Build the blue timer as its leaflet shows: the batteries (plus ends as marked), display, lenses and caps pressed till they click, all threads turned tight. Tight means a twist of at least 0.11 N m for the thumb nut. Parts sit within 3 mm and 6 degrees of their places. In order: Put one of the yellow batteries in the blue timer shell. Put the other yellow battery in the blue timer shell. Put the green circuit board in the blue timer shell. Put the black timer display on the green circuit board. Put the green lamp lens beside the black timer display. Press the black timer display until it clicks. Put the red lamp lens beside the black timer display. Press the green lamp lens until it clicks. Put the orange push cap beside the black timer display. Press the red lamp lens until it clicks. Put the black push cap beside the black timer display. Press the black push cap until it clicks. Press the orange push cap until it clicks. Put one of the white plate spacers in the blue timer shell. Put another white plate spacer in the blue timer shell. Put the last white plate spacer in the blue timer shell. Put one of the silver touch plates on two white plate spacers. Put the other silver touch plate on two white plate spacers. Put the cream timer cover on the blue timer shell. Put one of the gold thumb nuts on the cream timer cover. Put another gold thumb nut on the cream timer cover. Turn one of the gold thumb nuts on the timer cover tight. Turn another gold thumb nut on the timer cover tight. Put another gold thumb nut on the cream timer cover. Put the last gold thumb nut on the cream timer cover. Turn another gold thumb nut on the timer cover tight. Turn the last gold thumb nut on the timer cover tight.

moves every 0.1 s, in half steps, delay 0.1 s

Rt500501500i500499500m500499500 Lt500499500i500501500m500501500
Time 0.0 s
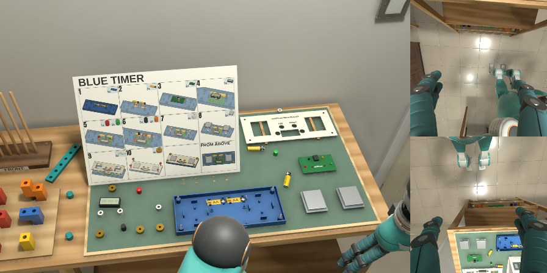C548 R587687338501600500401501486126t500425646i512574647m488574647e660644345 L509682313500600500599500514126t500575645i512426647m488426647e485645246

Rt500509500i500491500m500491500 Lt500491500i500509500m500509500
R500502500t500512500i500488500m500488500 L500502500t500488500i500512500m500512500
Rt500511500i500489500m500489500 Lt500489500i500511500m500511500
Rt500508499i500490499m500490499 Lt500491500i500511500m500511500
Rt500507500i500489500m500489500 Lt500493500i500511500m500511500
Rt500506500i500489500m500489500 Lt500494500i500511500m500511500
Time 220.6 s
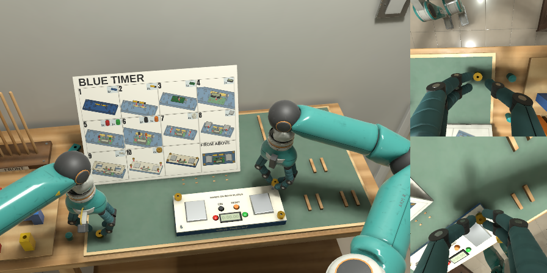C548 R550729415504600498589496455010t500487645i512514646m488514646e618685396 L438732381502600500400502495021t500520646i512481647m488482647e392670321

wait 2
R498508501 L500508500500498500500
R498516501e502498499 L500516500
R498518501498500501500 L500522500
R500514500 L499524498
R500514500 L499522498e500500500
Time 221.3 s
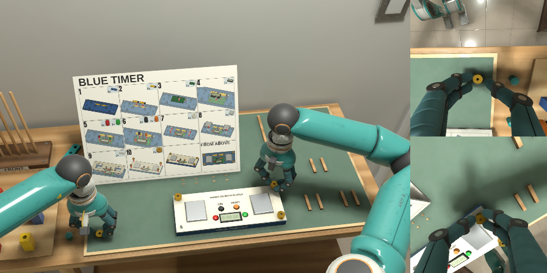C548 R549732415503600498589496455010t500487645i512514646m488514646e618685396 L438735381502600501400502494021t500520646i512481647m488482647e392671322

R500512500 L500518500
L500510500
R500502500 L500504500
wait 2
L500500500t500495500i500506500m500505500
L500498500
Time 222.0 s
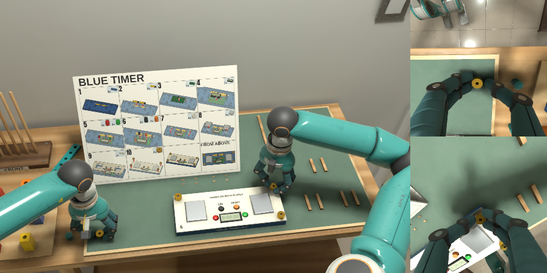C548 R549734415503600498589496455010t500487645i512514646m488514646e618686396 L438738381501600500400502494021t500519646i512481647m488482647e392671322

Lt500495500i500506500m500505500
Rm500493497 Lt500495500i500506500m500506500
L500498500t500499500i500506500m500501500
Lt500498499i500502499m500502499
Rt500504499i500497499m500495499 Lt500494498i500503498m500504498
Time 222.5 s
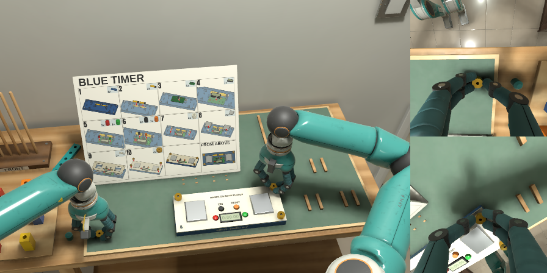C548 R549734415503600498589496455010t500487645i512514646m488514646e618686396 L438738381502600500400502494011t500515646i512488648m488486648e392671322

Lt500490496i500505497m500507497
L500498500
Rt500505498 L500486500i500506498m500507498
L501472502
L508462503500502500500
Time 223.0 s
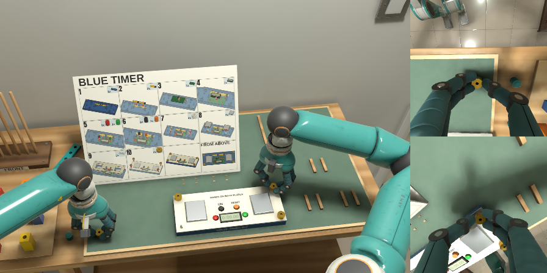C548 R549733415503600498589496455010t500486646i512514646m488514646e618686396 L438736381502600501400502494009t500514646i512488647m488486647e392671321

L521458501500506500500
L546466503500508500500
L571480506500508500500
L594492507498510501500
L610496508499510498500e552484573
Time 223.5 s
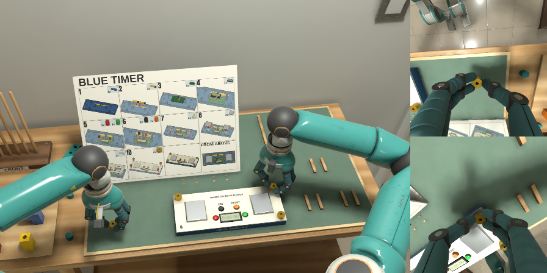C548 R549734415503600498589496455010t500486645i512514646m488514647e618686396 L450728382501600500400501500009t500514646i512488647m488486647e395667327

L617498509499512498500
L617498509500512500500
L609498507500510500500
L596498506499510498500
L567500506
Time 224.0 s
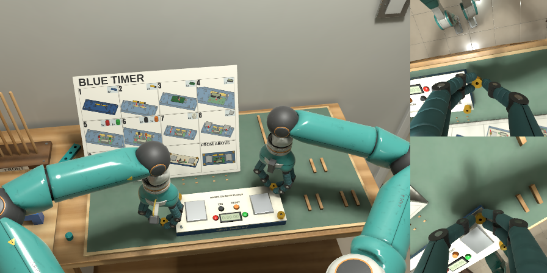C548 R549734415503600498589496455010t500486645i512514646m488514647e618686396 L481727384501600500401501510009t500514646i512488647m488486647e413664347

L539500504
L518498500502502499500
hold
L500500500
hold
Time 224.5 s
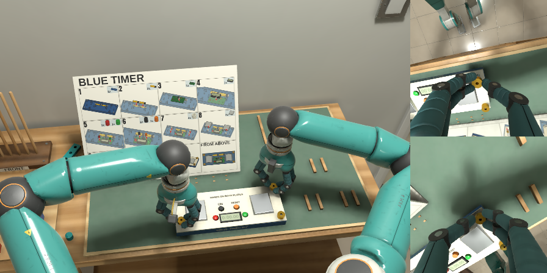C548 R549734415503600498589496455010t500486645i512514646m488514647e618686396 L488727385502600500401502513009t500514646i512488647m488486647e420664353

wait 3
L498508501
L497516499m500508497
L499518498
L500518500
L500516500e500500500
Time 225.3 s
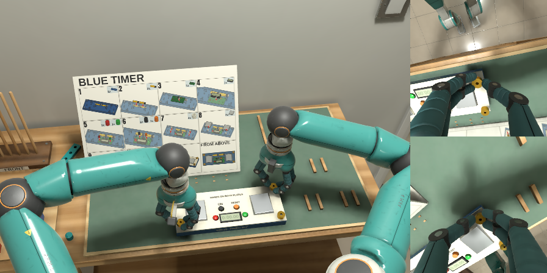C548 R549734415503600498589496455010t500486645i512514646m488514647e618686396 L488729385502600500401502513009t500514646i512488647m488487647e420665353

L500512500
hold
Lt500494498i500505499m500506498
hold
Li500505498
R500500500500504500500t500506498m500494497 L500502500500504500500t500492497m500507497
